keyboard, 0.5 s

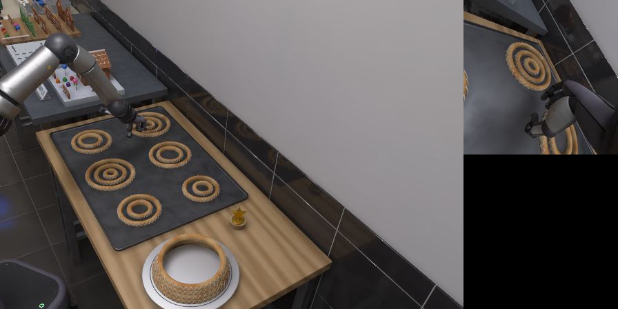R -291 963 1378, 0 100 -1, 54 1 84, 19, tips 14 17 90, 14 62 91, 5 36 62, -8 34 55. Base. Camera 1022, 5 60 80, 100 -9 0

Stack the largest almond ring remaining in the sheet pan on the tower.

> a12 f31 w41 q4
